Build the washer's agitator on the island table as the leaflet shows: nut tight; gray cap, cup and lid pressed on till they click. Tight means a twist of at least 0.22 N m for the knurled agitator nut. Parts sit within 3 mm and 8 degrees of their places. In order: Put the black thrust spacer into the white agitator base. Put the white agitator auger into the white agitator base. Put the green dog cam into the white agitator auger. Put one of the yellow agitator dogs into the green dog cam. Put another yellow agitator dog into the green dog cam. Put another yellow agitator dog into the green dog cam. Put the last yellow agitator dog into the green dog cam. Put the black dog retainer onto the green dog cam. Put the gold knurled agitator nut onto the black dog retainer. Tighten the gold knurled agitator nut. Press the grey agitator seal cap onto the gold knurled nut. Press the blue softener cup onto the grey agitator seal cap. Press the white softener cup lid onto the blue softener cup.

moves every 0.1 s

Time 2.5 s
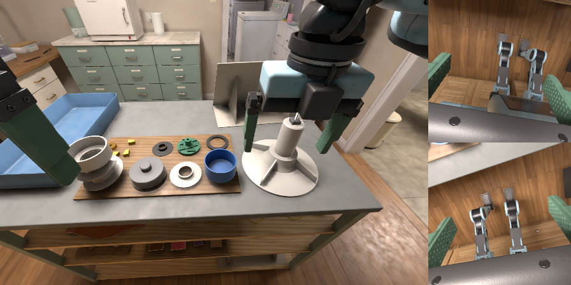C542 R528549300500600500600500498110e601506277 L451531275501600501600499497110e379505264 E502542

hold
R508499502500503500500
R520498505500506500500
R534497509500510500500
R545496511500514500500
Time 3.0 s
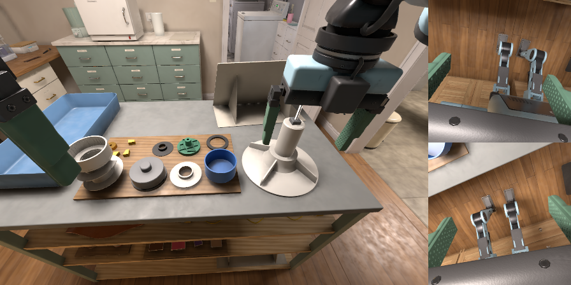C542 R539548303500600500599500486110e607508274 L451531275501600501600499497110e380505264 E502542

R550495510500516500500e532506477
R552494507500516500500e530505475
R552493504500516500500e528507475
R552494502500516499500e526508475
R551495499500516499500e525509474
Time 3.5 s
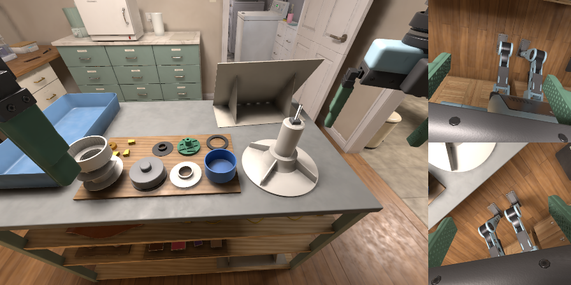C542 R567544306500600500590500457110e623512261 L451531275501600501600499497110e379505264 E502542

R550495496500516500500e523510474
R543496495500513500500
R532496495500510499500
R519497497500506499500
R507499499
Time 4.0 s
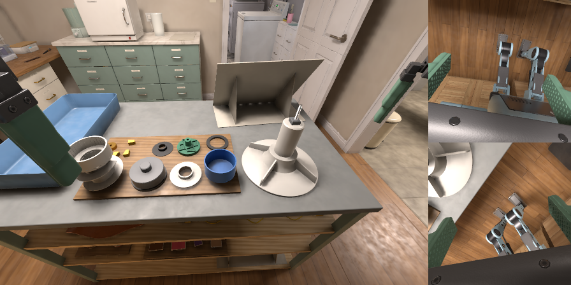C542 R585543304500600500580500441110e632517250 L451532275501600501600499497110e379505264 E502542

hold
hold
hold
B502497501
B506491502
B510485503
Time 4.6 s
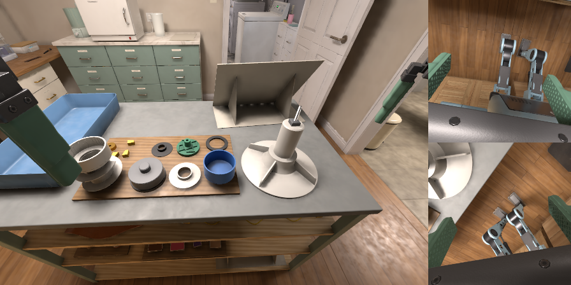C542 R585543304500600500581500441110e632517250 L451532275501600501600499497110e379505264 E502542

B513480504
B517475505
B519471506
B521468507
B523466507
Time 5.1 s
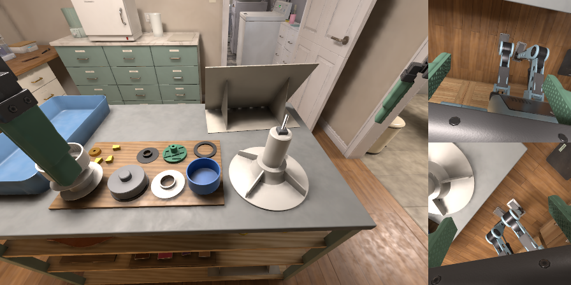C542 R585543304500600500581500441110e631517249 L451532275501600501600499497110e378505264 E502542

B524465507
B524465507
B523466508
B522467508
B520469507
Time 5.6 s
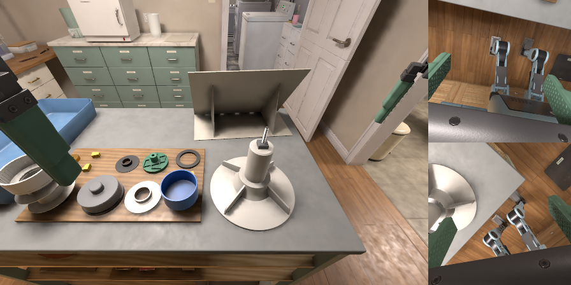C542 R585543304500600500581500441110e631517249 L451532275501600501600499497110e378505264 E502542

B518473505
B515477504
B512482504
B509487503
B505493502
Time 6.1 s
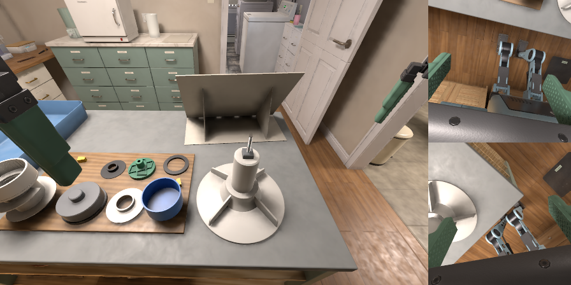C542 R585543304500600500581500441110e632517250 L451532275500600501600500497110e379505264 E502542

hold
hold
hold
hold
hold
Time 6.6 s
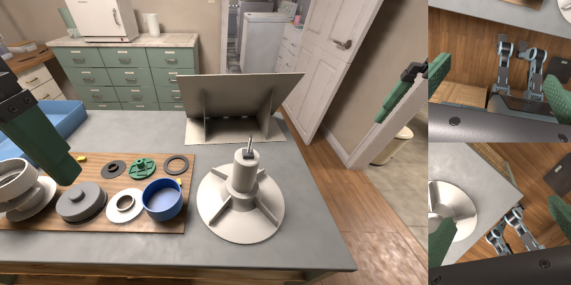C542 R585543304500600500581500441110e632517250 L451532275501600501600499497110e379505264 E502542

E507500
E529499
E557499
E576498
E573499
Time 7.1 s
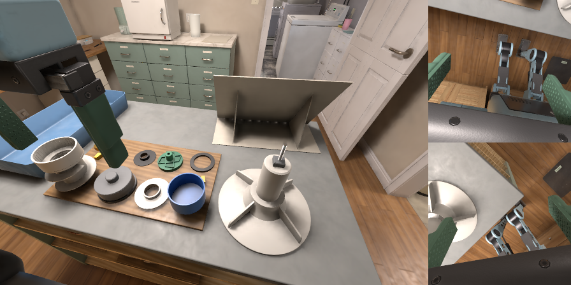C542 R600543282500600500565500424110e634517219 L463532285501600501597499474110e391505291 E515542

E550499
hold
hold
hold
hold
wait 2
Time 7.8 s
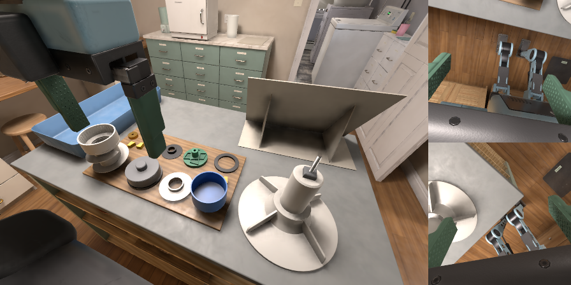C542 R606543269500600500554500416110e631517201 L470532289501600501592499462110e400505305 E523542

L506499507499508502500
L513498515497518505500
L521497523496528507500
L526496529495535508500e540499515
L528496532494539509500e539486505
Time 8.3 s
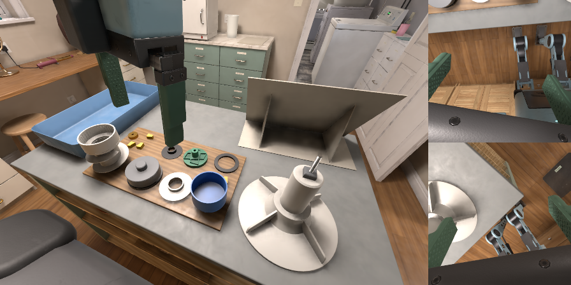C542 R606543269500600500554500416110e631517201 L478530298491599496571504429110e413506311 E523542

L528496533494539509500e536474494
L528495533495538508500e537470488
L528495534497538508500e539471486
L529495536499540509500e543475485
L530495538500541509500e544482486
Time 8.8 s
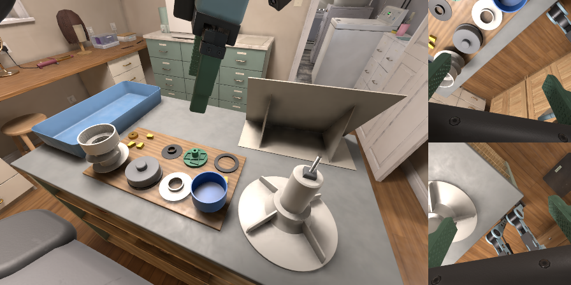C542 R606543269500600500554500416110e631517201 L494528317472596502504503400110e435492306 E523542

L531495540503541510500e543491490
L531493540506541509500e538498494
L532494540507541509500e533503496
L533494540507541509500e528504496
L534494540508541508500e521504497
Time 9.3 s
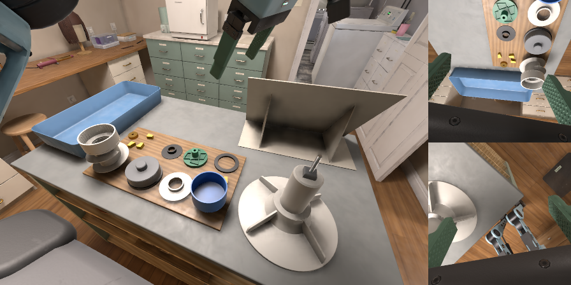C542 R606543269500600500554500416110e631517201 L511525338468589533433503426110e455491302 E523542

L536493540509542507500e514505499
L537494540510542505500e507505502
L538494539510542502500e500506505
L539493538511542500500e493509509
L539493537512541498500e490512512
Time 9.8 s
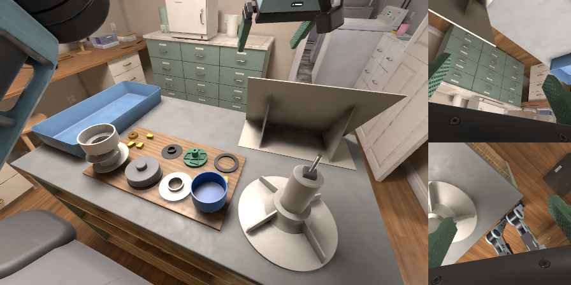C542 R606543269500600500554500416110e631517202 L531522359499578562400503494110e459495304 E523542

L540493536512542497500e490514514
L540493534511542496500
L538492532510539496500
L535493529510535496500
L528493526508526497500
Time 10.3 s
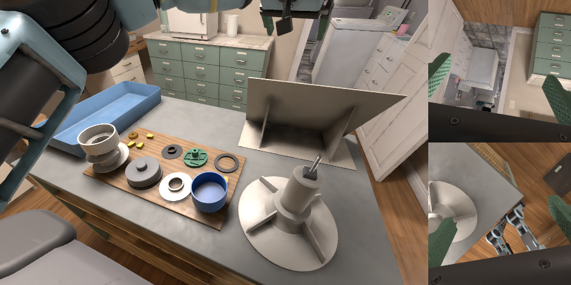C542 R606543269500600500554500416110e631517201 L551519376548565559422502562110e459506311 E523542

L518495523505514497500
L510497516503506498500
hold
hold
hold
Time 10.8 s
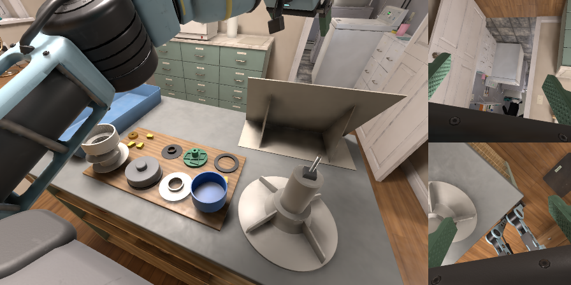C542 R606543269500600500554500416110e631517201 L556518383557562554431500572110e467511310 E523542

hold
L493511496495495500490
L484524491490489501500
L475538486486483503500e476498507
L470547481483479504500e477499507
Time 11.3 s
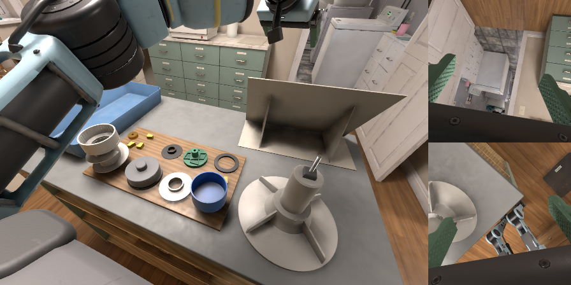C542 R606543269500600500554500416110e631517201 L550527380548569554421507561100e460511313 E523542

L467552478481476504500e479502507
L466553477480475504500e482505506
L465554477479475504500e486507506
L466554476479475504500
L466553475479475504500
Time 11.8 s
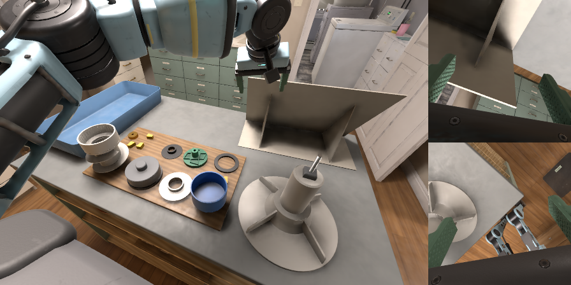C542 R606543269500600500554500416110e631517201 L532556367520589540402515515100e450514317 E523542

L467552474479475504500
L467552474479475504500e488519508
L468552474479476504500e487519507
L472547477481479504500
L477540481485482503500
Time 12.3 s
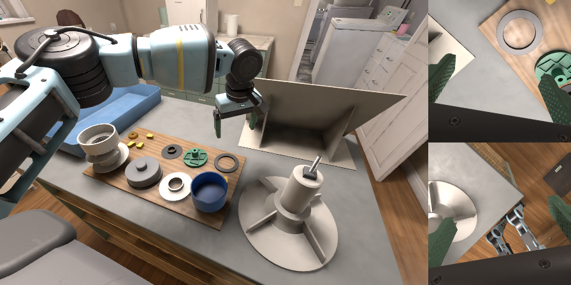C542 R606543269500600500554500416110e631517201 L515583354502600509406505467100e442524321 E523542

L486531488491489502500
L494523494495495501500
L499512498
L500504500
hold
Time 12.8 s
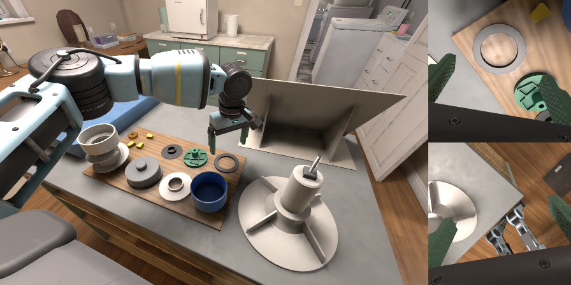C542 R606543269500600500554500416110e631517201 L511594351500600500410500456100e440530322 E523542

hold
L500509500
L500520501e502507501
L500525501e502510501
L500525501e502511501
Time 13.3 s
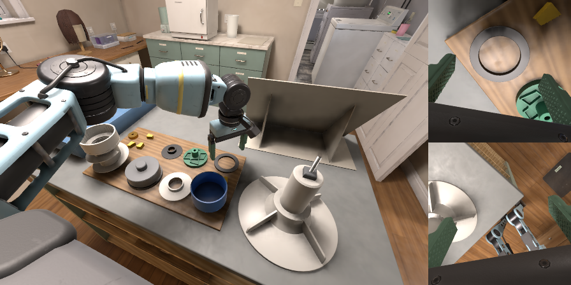C542 R606543269500600500554500416110e631517201 L511602351500600500410500457100e441533322 E523542

L500525501
L499525500
L500521500
L500517500
L500510501
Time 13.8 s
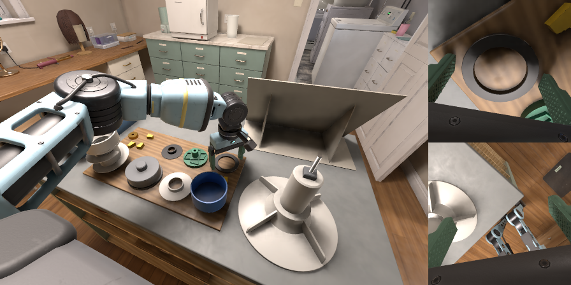C542 R606543269500600500554500416110e631517201 L511614351500600500410500457100e442540323 E523542

hold
hold
L500500500500500500497
hold
L500500499500500500497
hold
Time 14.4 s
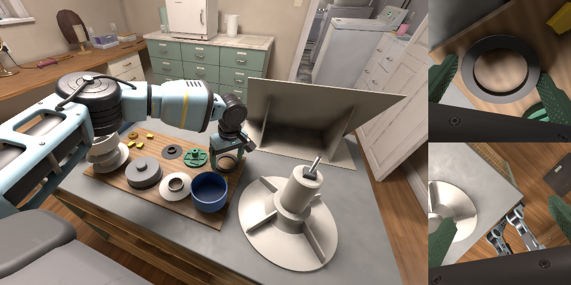C542 R606543269500600500554500416110e631517201 L511614351500600500410500457094e442540323 E523542

L500499500500500500497
hold
L500500500500500500497
hold
L500500500500500500497
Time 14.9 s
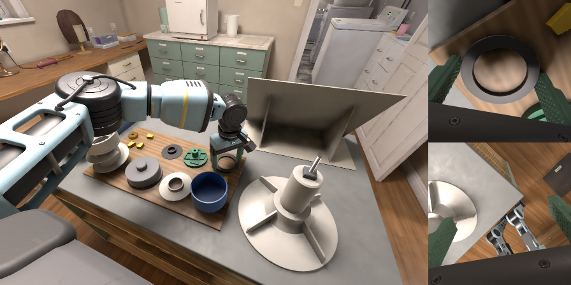C542 R606543269500600500554500416110e631517201 L511614351500600500410500457088e442540323 E523542

hold
L500500500500500500497
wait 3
L501488499500501500500
L503475496500503500500e499484499
L510465490500508500500e503479498
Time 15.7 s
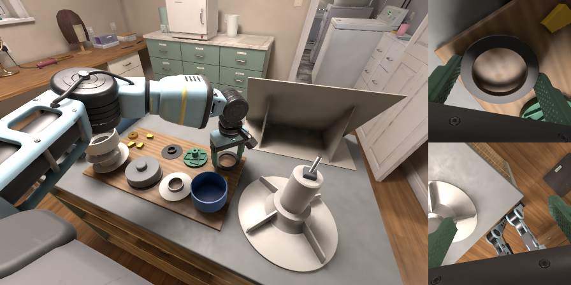C542 R606543269500600500554500416110e631517201 L512609351500600500409500458086e442537323 E523542

L516462483500513500500e506479497
L520461478500516500500
L520460477500517500500
L520461476500517500500
L521460477500517500500e515478493
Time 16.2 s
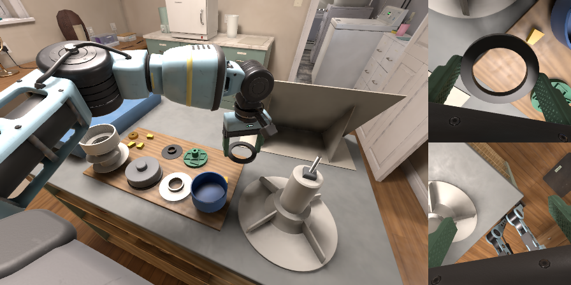C542 R606543269500600500554500416110e631517201 L522587339500600501401501486086e447527321 E523542

L521461476499517501500
L521460477499517500500
L521460477500517500500
L521461477500517500500
L522460476500518500500e522480487
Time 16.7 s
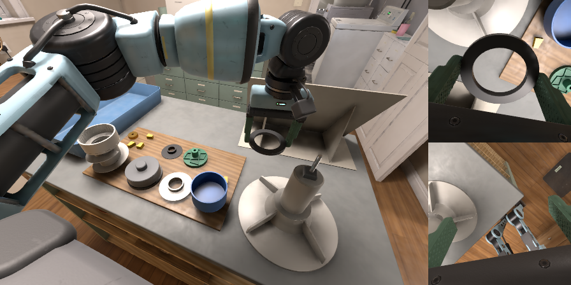C542 R606543269500600500554500416110e631517201 L533565326500600500402500519086e457516316 E523542

L522461476500518500500e522480485
L523466474500517500500e524485485
L525476472500517500500e526490485
L526487471500516500500e526493485
L524499473500513500500e523499488
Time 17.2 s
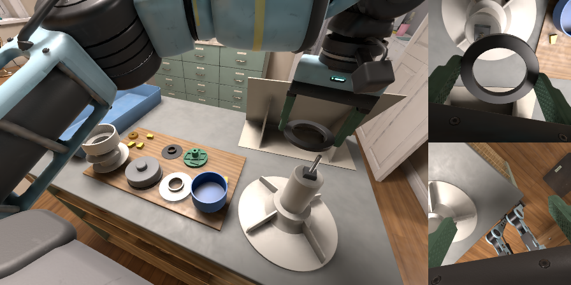C542 R606543269500600500554500416110e631517202 L546550312500600500413500549086e470509308 E523542

L516509482500508500500e515504494
L508513492499504500500
L502510498
L500503500500500499500
L500500500
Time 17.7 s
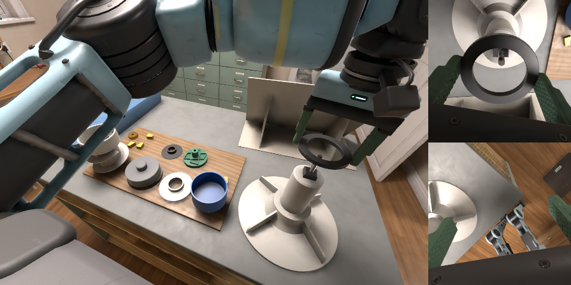C542 R606543269500600500554500416110e631517201 L551554307500600500417500556086e474511307 E523542

hold
L500502499
L498513498
L497525496
L497530497
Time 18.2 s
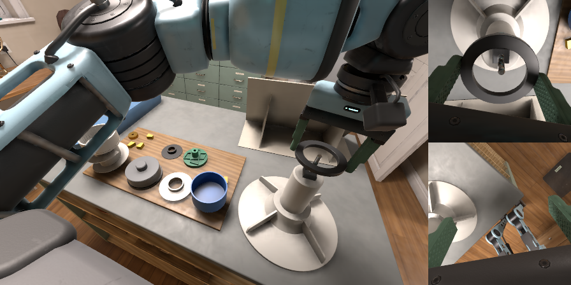C542 R606543269500600500554500416110e631517201 L550560306500600500417500556086e473514308 E523542

L497530498e497510506
L499528498
L500526499501500499500
L500521500507500495500
L499516500514500490500
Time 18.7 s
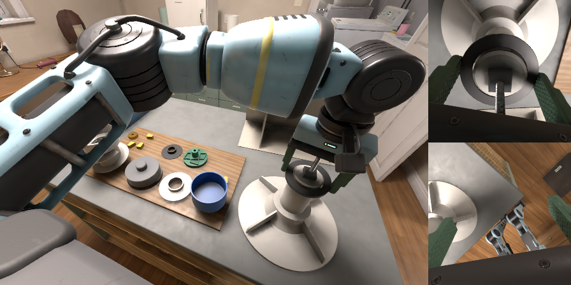C542 R606543269500600500554500416110e631517201 L549574305503600505417500556086e471519311 E523542

L499511500519500487500
L499509500521500486500e487485500
L499509500522501485500
L499510500522501485500
L499509500522500485500
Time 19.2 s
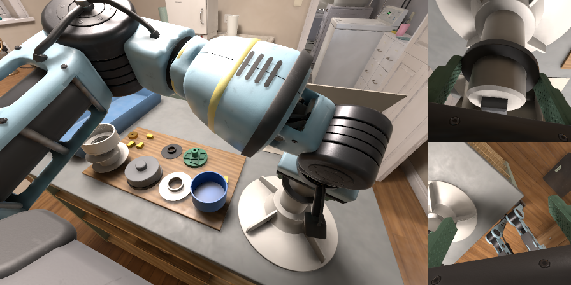C542 R606543269500600500554500416110e631517201 L550579305529586542417500556085e465513312 E523542

L500509500521500485500
L500513500517500488500
L499519500512500492500
L499525500506500496500
L499528499
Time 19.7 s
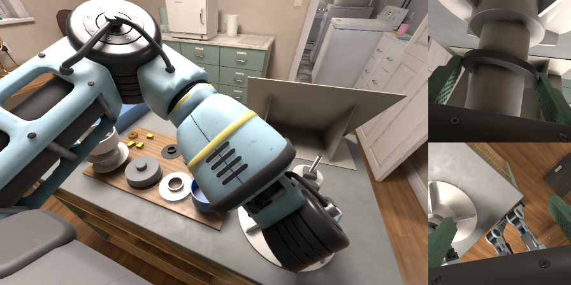C542 R606543269500600500554500416110e631517201 L550588305544564563417501556085e471517311 E523542

L499528499e510514500
L499524499500500501500e509511499
L499514500e505509500
hold
hold
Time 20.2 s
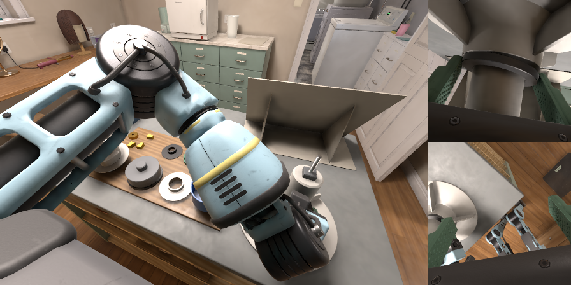C542 R606543269500600500554500416110e631517202 L550597305544563564417501556085e474522311 E523542

hold
L500503500499500501490
L500502500499500501490
L500502500499500501490
L500501500499500501520
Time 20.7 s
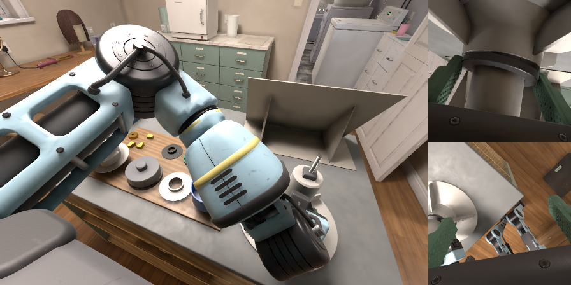C542 R606543269500600500554500416110e631517202 L550597305544564563417501556087e474522311 E523542

hold
L500500501
hold
hold
hold
L494490493
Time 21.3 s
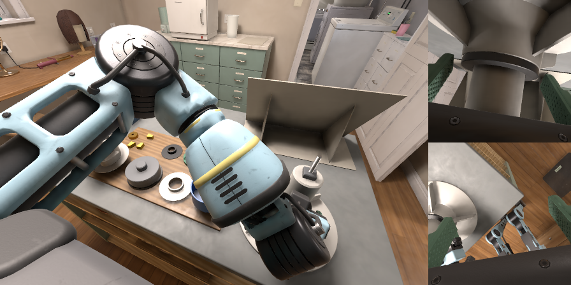C542 R606543269500600500554500416110e631517201 L549597305543564563417500556104e474522311 E523542

L488481486500499500500
L483478484500498500500
L479478486499496500500
L474480491497492500500
L469482497496489501506
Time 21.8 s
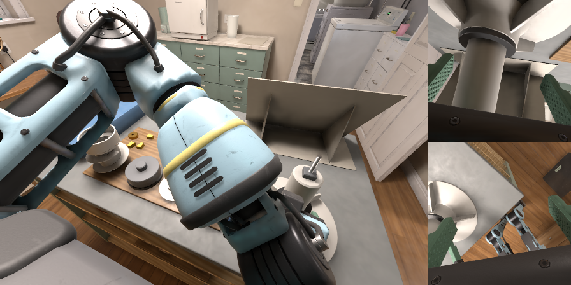C542 R606543269500600500554500416110e631517201 L538585298538566565413502549104e469515311 E523542

L459485506493483501500
L449488514491477500500e465492509
L442492521489472500500e457495510
L439495526488469501500e449498511
L438496527488468501500e445501509
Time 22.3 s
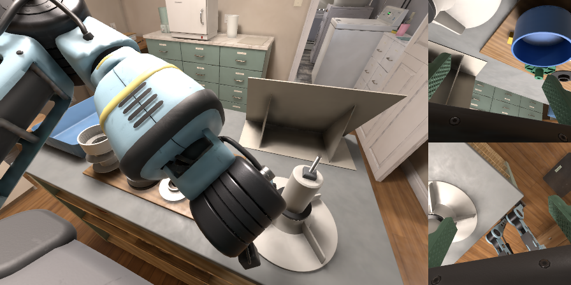C542 R606543269500600500554500416110e631517201 L509580308507579561400507503110e448511316 E523542

L438496526488469500500e442503504
L439495525488469500500
L439495525488468500500
L440495525489468498500
L441495525491469496500
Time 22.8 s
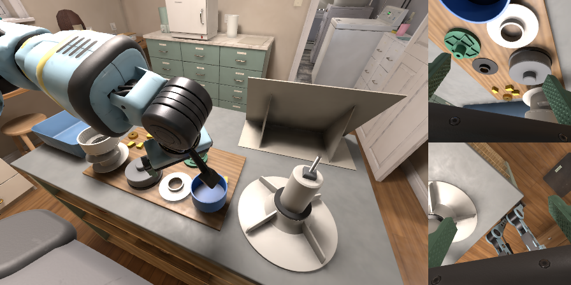C542 R606543269500600500554500416110e631517201 L475577321480590538416504447110e415515315 E523542

L442495524492469494500e440513481
L444495524493469492500e444515477
L445494525495470491500e448517474
L445494526496470490500e453519472
L446494525496469489500e458520471
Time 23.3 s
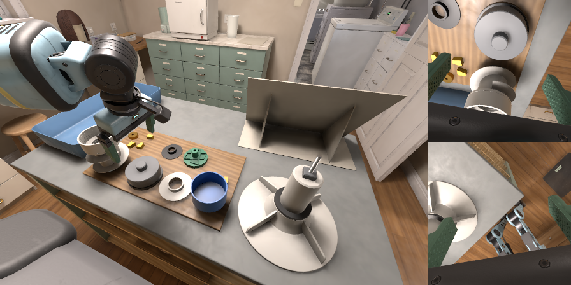C542 R606543269500600500554500416110e631517201 L444574335482597515460507409110e384524302 E523542

L446494526496469489500e466519473
L446494526496470490500e473517476
L447494526496470490500e480514480
L453496524497473491500e486510485
L461499520497478493500
